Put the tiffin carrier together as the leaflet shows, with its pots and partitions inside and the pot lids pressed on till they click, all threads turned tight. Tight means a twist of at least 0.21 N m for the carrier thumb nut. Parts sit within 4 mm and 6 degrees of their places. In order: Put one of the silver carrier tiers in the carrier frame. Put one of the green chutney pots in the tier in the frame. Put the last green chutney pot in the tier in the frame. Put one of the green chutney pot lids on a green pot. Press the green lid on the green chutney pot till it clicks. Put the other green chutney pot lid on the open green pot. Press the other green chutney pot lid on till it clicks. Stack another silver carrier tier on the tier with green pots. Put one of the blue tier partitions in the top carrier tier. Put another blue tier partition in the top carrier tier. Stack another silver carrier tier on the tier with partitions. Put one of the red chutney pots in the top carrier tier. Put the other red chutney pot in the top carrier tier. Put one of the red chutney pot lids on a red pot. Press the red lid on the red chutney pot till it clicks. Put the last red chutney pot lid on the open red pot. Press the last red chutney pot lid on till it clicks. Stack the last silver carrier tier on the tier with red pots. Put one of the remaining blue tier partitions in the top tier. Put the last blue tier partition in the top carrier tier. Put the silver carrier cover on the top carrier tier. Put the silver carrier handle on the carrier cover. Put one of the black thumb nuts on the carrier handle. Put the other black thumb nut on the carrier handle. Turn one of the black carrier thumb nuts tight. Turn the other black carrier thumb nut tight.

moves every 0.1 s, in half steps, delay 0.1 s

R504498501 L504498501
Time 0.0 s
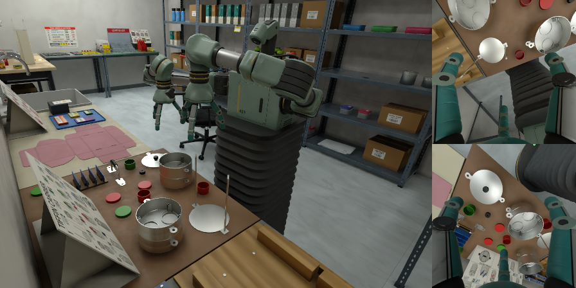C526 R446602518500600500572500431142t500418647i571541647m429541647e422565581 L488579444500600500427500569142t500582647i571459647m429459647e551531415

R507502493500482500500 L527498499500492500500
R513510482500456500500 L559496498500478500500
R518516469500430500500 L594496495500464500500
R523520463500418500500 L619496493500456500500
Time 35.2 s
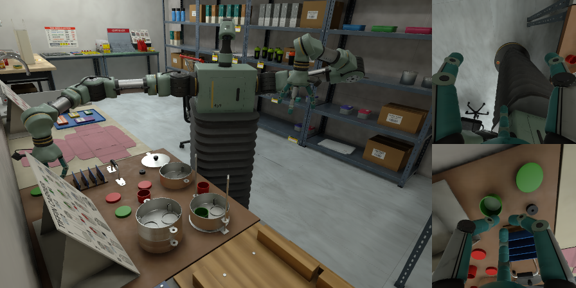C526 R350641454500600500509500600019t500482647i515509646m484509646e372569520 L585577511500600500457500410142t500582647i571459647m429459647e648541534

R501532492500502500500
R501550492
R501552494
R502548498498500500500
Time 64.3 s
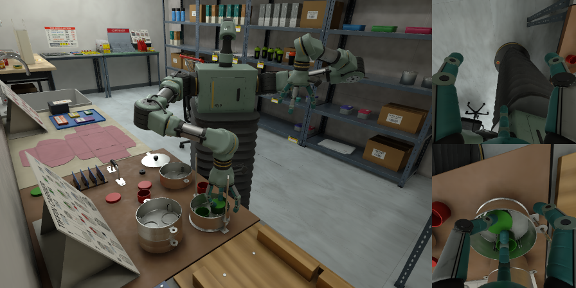C526 R509646434500600500493500400054t500479647i555532647m482510647e444573457 L586577512500600500457500410142t500582647i571459647m429459647e648541534

Rt500498501m504491500
Rm500497501
hold
hold
hold
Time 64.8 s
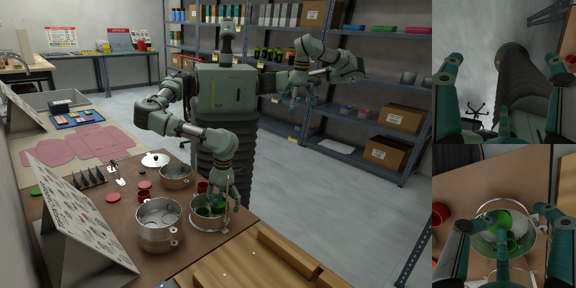C526 R509646434500600500493500400049t500479647i555532647m486503646e444573457 L586577512500600500457500410142t500582647i571459647m429459647e648541534

hold
hold
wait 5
R495490503
R495458503500502500500
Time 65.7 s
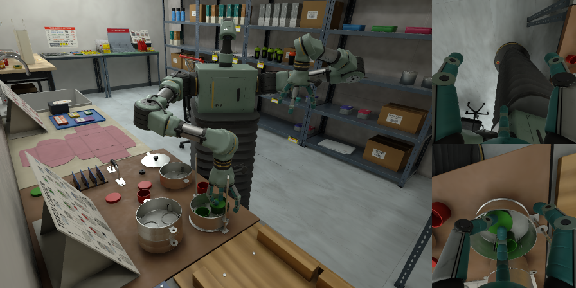C526 R509646434500600500493500400049t500480646i555532647m487503646e444573457 L586577512500600500457500410142t500582647i571459647m429459647e648541534

R495414503500512500500
R498372502498522500500t500501499m495509500e494428501
R497350506498530500500m496508500e495418503
R497346506498534500500m497506499e497420506
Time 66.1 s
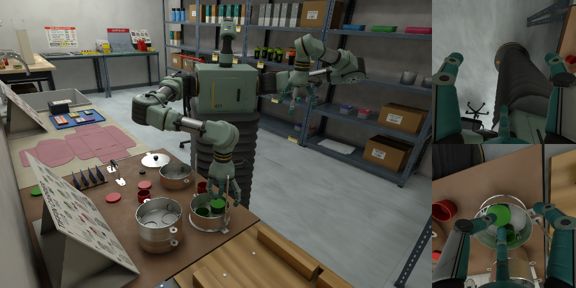C526 R508633434500600500486500401053t500478647i555532647m484507647e442563457 L586577511500600500457500410142t500582647i571459647m429459647e648541534

R497346506500536500500
R493350503500538500500
R475358506502538500500
R450372509500538500500
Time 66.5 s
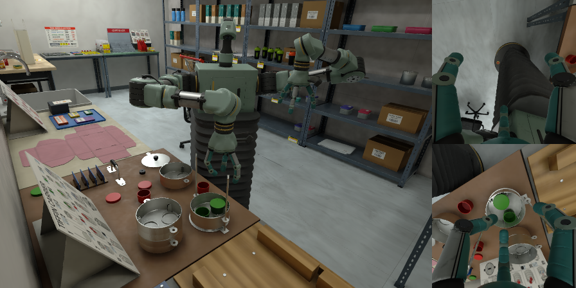C526 R508608434500600499466499406054t500479647i555532647m482510646e441549459 L586577511500600500457500410142t500582647i571459647m429459647e648541534

R412410517500538500500
R380454523500536500500
R361500526500536500500
R355526525500536500500
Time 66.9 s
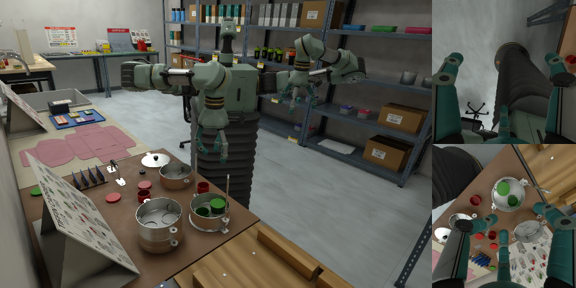C526 R495594437500600499447499415054t500479647i555532647m481510646e427543465 L586577511500600500457500410142t500582647i571459647m429459647e648541534

R355540525500538500500
R357544525502538500500
R359544528502538500500
R361542528502536500500
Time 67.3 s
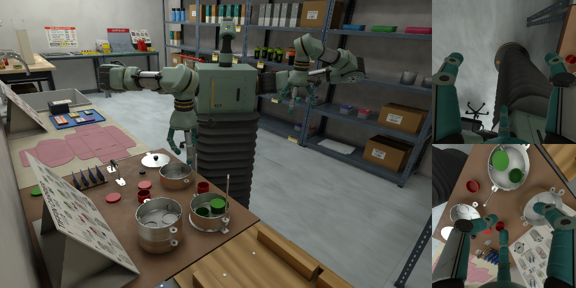C526 R471601440500600499431500428054t500479647i555532647m481510646e406549474 L586577511500600500457500410142t500582647i571459647m429459647e648541534

R359542528500536500500
R359544526500536500500
R359544526500538500500
R359544526500538500500
